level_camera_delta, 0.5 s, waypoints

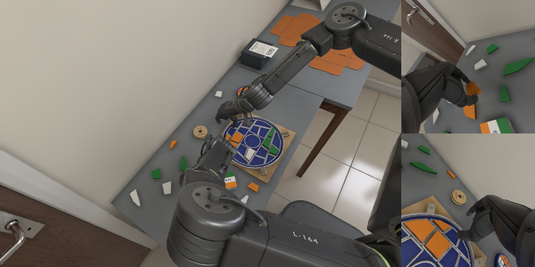R 32 691 496, 0 100 0, -92 0 40, 26, tips 12 13 104, 13 66 105, 5 37 62, -8 34 55, -18 33 50. L -92 695 263, 0 100 0, 93 0 36, 18, tips 12 -18 104, 12 -60 105, 5 -37 61, -8 -34 54, -18 -32 50. Base. Camera 757, -8 83 55, 100 9 0

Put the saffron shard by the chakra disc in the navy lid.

R491497634500492500501t500499500i500500500m500500500r500500499l500500500 L623494651499570500496t500498500i500503500m500500500r500500500l500500500 B500500500
